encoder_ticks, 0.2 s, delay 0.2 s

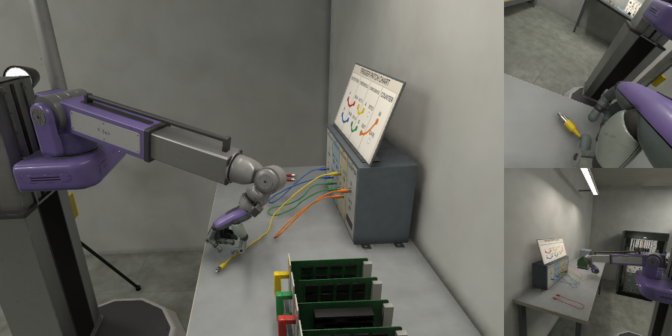R joints 25 79 215 -16 -113 170, 546 -315 32, -4 -17 -98, -97 24 0, 7, tips 17 30 104, 18 66 105, 6 37 87, -9 31 79, -18 32 71. Torso joints 704. Base. Camera 638 -1113 589, -2 93 -37, 100 0 -5
2338,2943,215,1861,760,3980,7,17,30,104,18,66,105,6,37,87,-9,31,79,-18,32,71,704,0,0,2048

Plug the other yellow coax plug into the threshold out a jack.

2356,2918,218,1854,788,3969,7,17,29,104,18,66,105,6,36,86,-9,32,78,-18,32,71,704,0,0,2048
